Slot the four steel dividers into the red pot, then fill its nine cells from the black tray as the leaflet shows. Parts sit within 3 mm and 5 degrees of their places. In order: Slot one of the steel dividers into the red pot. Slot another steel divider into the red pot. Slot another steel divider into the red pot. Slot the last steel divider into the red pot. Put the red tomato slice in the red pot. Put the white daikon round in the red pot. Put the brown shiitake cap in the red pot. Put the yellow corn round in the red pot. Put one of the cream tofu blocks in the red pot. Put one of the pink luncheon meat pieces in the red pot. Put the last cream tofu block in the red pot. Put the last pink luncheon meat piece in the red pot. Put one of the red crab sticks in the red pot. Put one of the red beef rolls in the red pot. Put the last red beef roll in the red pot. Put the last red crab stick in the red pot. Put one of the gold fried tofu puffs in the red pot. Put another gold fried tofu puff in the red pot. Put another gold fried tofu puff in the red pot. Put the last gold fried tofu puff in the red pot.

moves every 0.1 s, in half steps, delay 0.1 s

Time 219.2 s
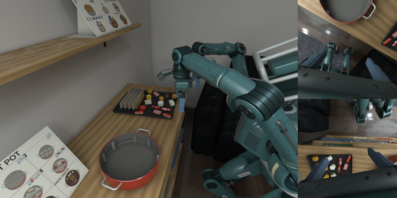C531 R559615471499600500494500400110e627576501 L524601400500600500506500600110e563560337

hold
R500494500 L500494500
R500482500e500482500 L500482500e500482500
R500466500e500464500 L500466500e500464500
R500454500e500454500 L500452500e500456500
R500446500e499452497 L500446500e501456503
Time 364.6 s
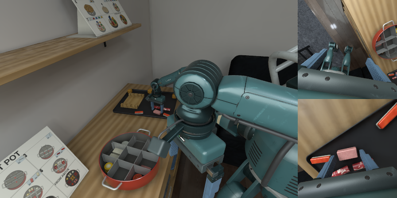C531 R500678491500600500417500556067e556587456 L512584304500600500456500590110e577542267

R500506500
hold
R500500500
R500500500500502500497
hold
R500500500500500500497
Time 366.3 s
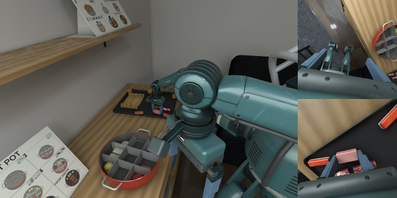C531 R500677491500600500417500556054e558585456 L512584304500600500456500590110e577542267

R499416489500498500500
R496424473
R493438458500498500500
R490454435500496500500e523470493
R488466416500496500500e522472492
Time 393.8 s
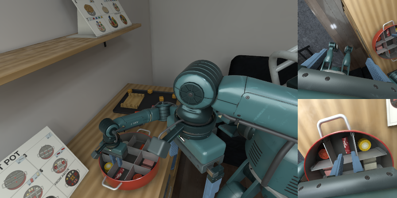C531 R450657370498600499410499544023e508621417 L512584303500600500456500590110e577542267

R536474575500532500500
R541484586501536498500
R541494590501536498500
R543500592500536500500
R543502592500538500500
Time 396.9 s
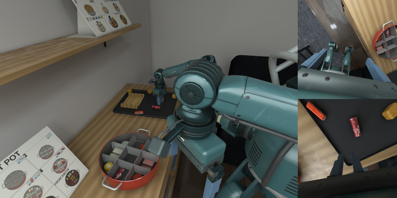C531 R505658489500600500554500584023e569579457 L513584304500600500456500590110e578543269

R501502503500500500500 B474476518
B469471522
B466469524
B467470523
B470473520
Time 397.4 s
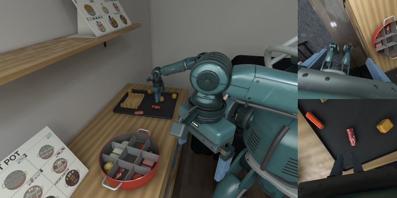C531 R502658500500600500547500588023e568579474 L523584316500600500449500586110e591543287

R500500500 B476478517
B484486511
hold
hold
hold
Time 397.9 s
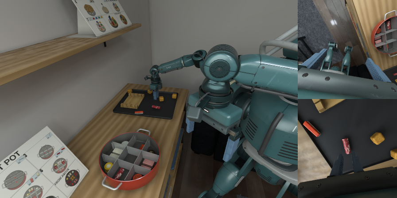C531 R499658507500600500543500590023e567579482 L529584324500600500446500584110e597542296

hold
hold
hold
hold
R500520500500500500510
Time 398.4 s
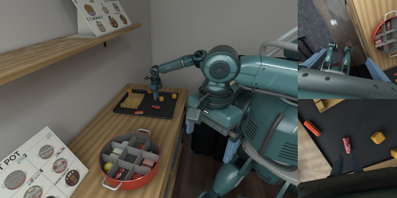C531 R499658507500600500543500590023e567579482 L528584323500600500446500584110e597543296

R497542501
R496558501
R497564501
R499560502
R500552500
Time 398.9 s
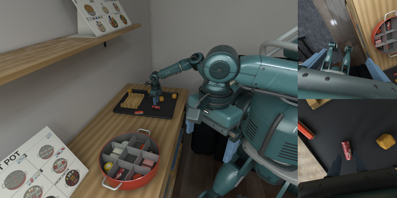C531 R499673507500600500543500590033e562584482 L528584324500600500446500584110e597543296

R500544500
R500534500
R500518500
R500506500
hold
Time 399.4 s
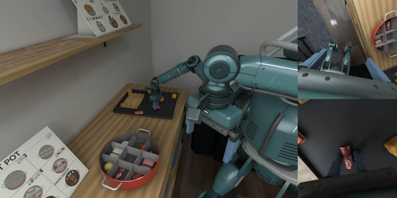C531 R499680507499600500543500590033e559587482 L528584324500600500446500584110e597542296

hold
R500500500500500500497
hold
R500500500500500500497
hold
R500500500500500500497
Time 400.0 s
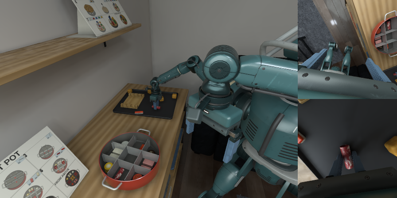C531 R499680507499600500543500590027e559587482 L528584324500600500446500584110e597543296

hold
R500500500500500500497
hold
R500500500500500500497
hold
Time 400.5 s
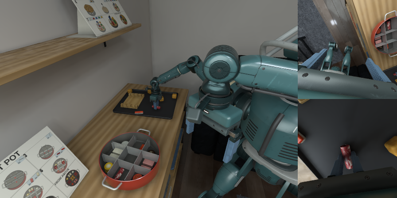C531 R499680507499600500543500590021e559587482 L528584324500600500446500584110e597543296

R500486500
R500462500
R501436498
R498418493500498500500e527474501
R496418482500494500500e526472498
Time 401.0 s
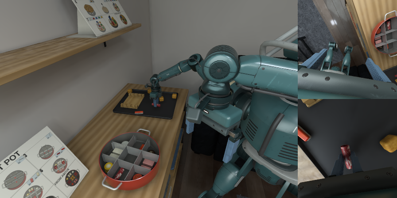C531 R499670507499600500543500590020e564582482 L528584324500600500446500584110e597542296

R489430465500488500500e518474496
R483444444501480498500e510480495
R476460422500474500500
R472476408500470500500
R471488399498468499500
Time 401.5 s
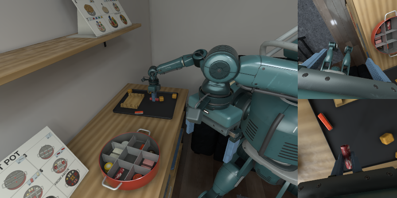C531 R494654492499600501527499596020e566576481 L528584324500600500446500584110e597543296

R470498395498468499500
R469504397500466500500
R469506397500466500500
R469506397500468500500e456534498
R469506397498468499500e453542497
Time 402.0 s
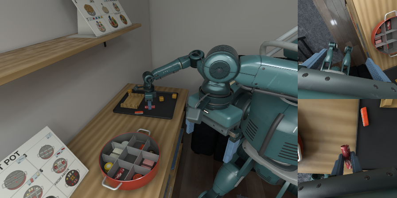C531 R486654464499600501496499600020e557580480 L528584324500600500446500584110e597542296

R467506396498466499500
R469506397500466500500
R469506397500466500500
R470504395500466500500
R468506394500466500500
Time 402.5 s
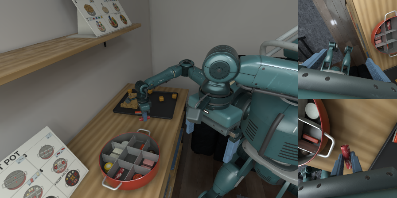C531 R478655436499600500465499594020e540596475 L528584324500600500446500584110e597542296

R469506397498466499500
R469506397498466499500
R469506399500468500500
R469506397500466500500
R469506397500466500500
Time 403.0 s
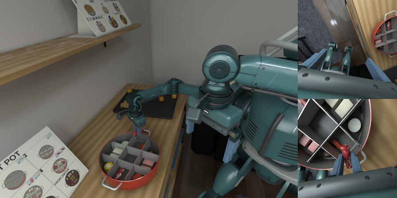C531 R470657408499600500438500578020e521618457 L528584324500600500446500584110e597542296

R470506395499466502500
R470506395499466502500
R470506395498466499500e457500409
R469506399498468499500e463486416
R469504403499470502500
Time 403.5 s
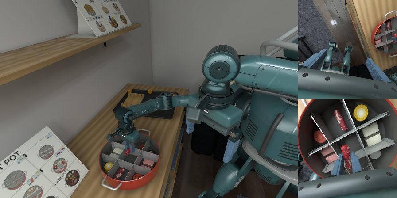C531 R462658380500600500416500555020e509621433 L528584324500600500446500584110e597543296

R477504418499474502500
R484502442499482502500
R490502467499488502500
R496500486
R499500497
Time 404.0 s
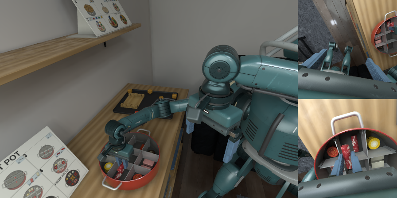C531 R457658363499600500408499539020e506620419 L528584324500600500446500584110e597543296

hold
hold
R500518500
R500538500
R500552500
R500554500498500499500
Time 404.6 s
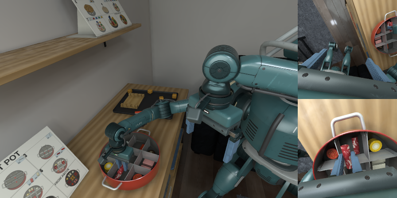C531 R457664363499600499408499539020e506623420 L528584324500600500446500584110e597543296

R500558500
R499556502
R500546500
R500532500
R500516500
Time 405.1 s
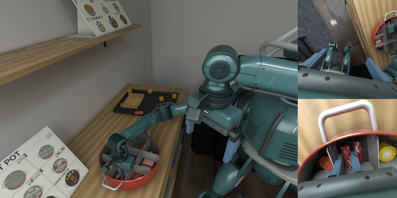C531 R457677363499600499408500539020e508628420 L528584324500600500446500584110e597543296

hold
hold
R500500500500502500504
hold
R500496500
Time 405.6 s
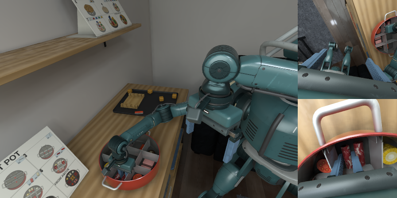C531 R457679363499600499408500539024e508628420 L528584324500600500446500584110e597543296

R500476500
R500452500
R500430500
R499418502
R501426511
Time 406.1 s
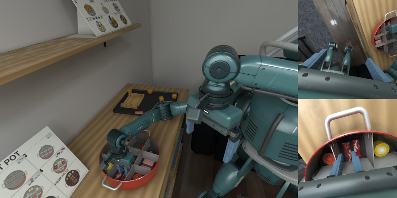C531 R457665363499600499408499539024e506623420 L528584324500600500446500584110e597543296

R502444524501504498500
R505458548501512498500
R505468571502518501500
R509482592503522499500e517484575
R510492601503526499500e524480584
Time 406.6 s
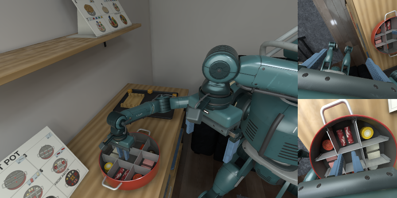C531 R458654378499600500414499550024e508618433 L528584324500600500446500584110e597543296

R511500605503526499500
R511504605503526499500
R510506607501526496500
R512506608501526496500
R512506608503528499500
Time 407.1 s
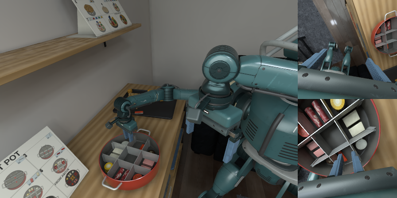C531 R461655407501600501429500570024e518614454 L528584324500600500446500584110e597542295

R510506607503528499500
R510506607501526498500
R511506605501526498500
R510506607503526499500
R511506605503526499500
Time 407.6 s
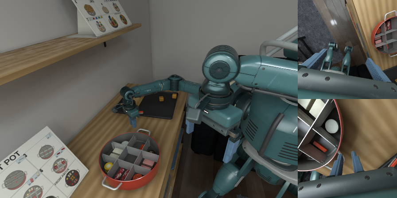C531 R464657436503600502448500586024e530606468 L528584324500600500446500584110e597542295

R511506605501526498500
R511506605501526498500
R511506605501526498500
R511506605501526498500
R511506605503526497500
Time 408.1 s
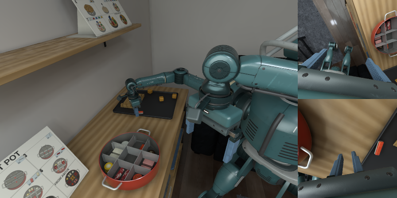C531 R467659465506600501471500596024e538599474 L528584324500600500446500584110e597542296

R511508605503526497500
R510506601501526498500
R509506592501524498500
R508504570501518498500
R504504544500510500500
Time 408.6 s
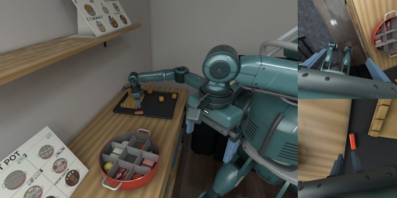C531 R469661490508600500493500600024e538599474 L528584324500600500446500584110e597542296

R503502522502504501500
R500500506502502501500
hold
hold
R500500500
hold
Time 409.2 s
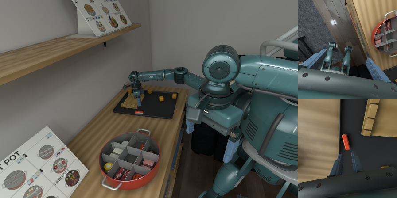C531 R469661493508600501495500600024e538600474 L528584324500600500446500584110e597542296

R496512501499500502505
R485532499499500510500
R482552498500500513500
R485560499501500511500
R491556497500500506500
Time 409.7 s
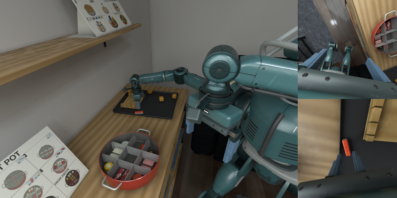C531 R466671493501600500495500600029e538601474 L528584324500600500446500584110e597542296

R496546499
R500532500
hold
R500502500
hold
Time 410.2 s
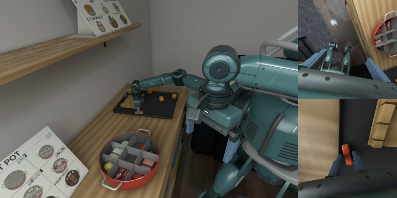C531 R466678493500600500495500600029e536603473 L528584324500600500446500584110e597542296

hold
R500500500500500500497
R500500500500500500496
R500500500500500500497
hold
R500500500500500500497
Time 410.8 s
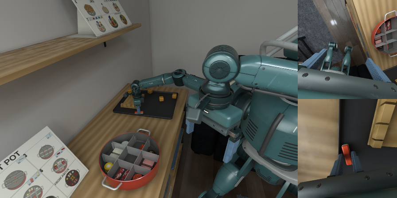C531 R466678493500600500495500600023e536603473 L528584324500600500446500584110e597542296

hold
R500500500500500500497
hold
R500500500500500500497
hold
R500486500
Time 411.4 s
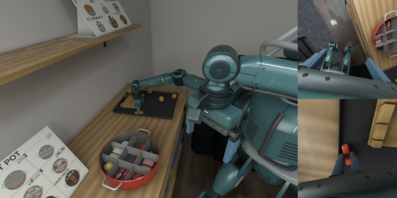C531 R466678493500600500495500600017e536603473 L528584324500600500446500584110e597542296

R500462500
R499436497
R500418494500498500500
R501416479500492500500
R500428462500484500500
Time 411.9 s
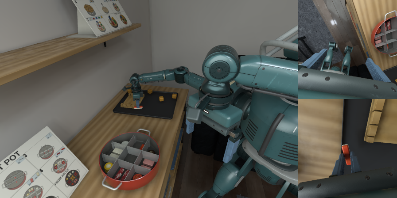C531 R466661491500600500493500600017e540598475 L528584324500600500446500584110e597542296

R499448441500476500500
R500466420500470500500
R502480408498466499500
R501492403499464497500
R499502403501462498500
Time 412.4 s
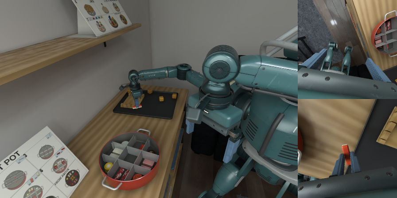C531 R466652469500600500465500594017e542595476 L528584324500600500446500584110e597542296

R500508401500462500500
R501508403498462499500
R502510401498462499500
R500510401498462499500
R499508403500464500500
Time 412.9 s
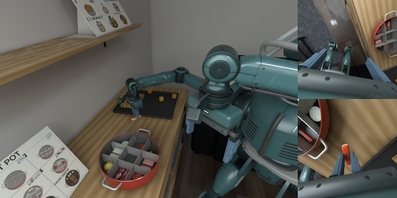C531 R466654443500600500435500576017e536601473 L528584324500600500446500584110e597542296

R499508403500462500500
R501508403498462499500
R500508405498464499500e462532464
R500508407500466500500e461528459
R501506422500470500500
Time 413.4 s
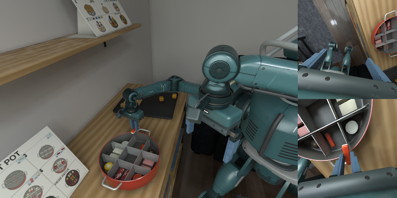C531 R466656417499600500413499549017e525611463 L528584324500600500446500584110e597543296

R500506443500478500500
R500504468498488499500
R500502487
hold
hold
R500518500
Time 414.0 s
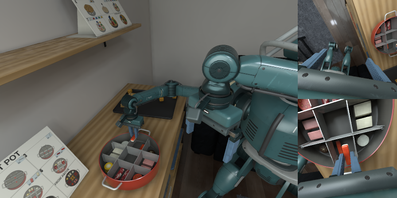C531 R467656408500600499408500539017e522613459 L528584324500600500446500584110e597543296

R500538500
R500552500
R500554500
R500556500
R500556500
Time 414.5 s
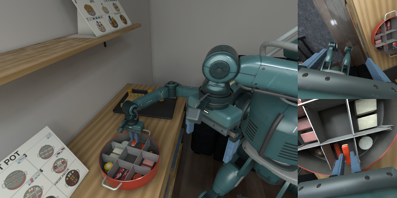C531 R467668408500600499408500539017e523616459 L528584324500600500446500584110e597543296

R500544500
R500532500
R500518500501500503500
hold
hold
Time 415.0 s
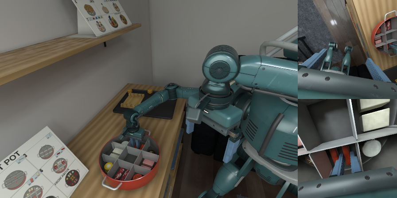C531 R467677408499600500408499539017e523618459 L528584324500600500446500584110e597543296

hold
R500500500501500498503
hold
R500486500
R500462500
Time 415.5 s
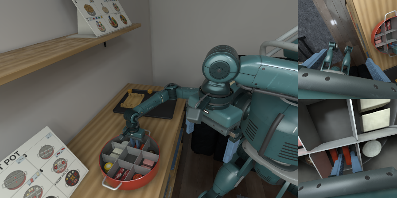C531 R467676408500600500408500539020e523618459 L528584324500600500446500584110e597543296

R500438500499500502500
R501426503
R505428510
R513442523
R524456546
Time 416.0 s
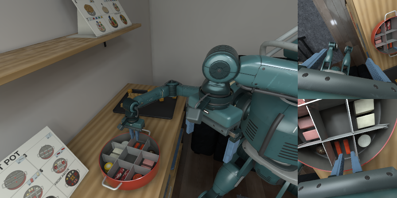C531 R468659411499600500408499539020e524613462 L528584323500600500446500584110e597543296

R535468571500498500500
R545480587
R552492596500498500500
R552500596
R552502598501498498500
